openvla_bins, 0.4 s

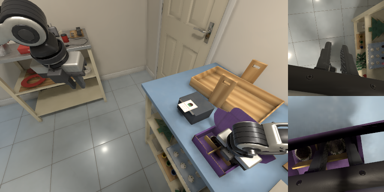R 319 221 469, 28 58 76, 42 64 -64, 34. L -219 -38 412, -3 45 89, 100 -6 6, 20. Base. Camera 511, 0 -70 -71

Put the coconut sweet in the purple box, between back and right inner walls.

128 128 128 128 128 128 88 128 128 128 128 128 128 46 128 128 128
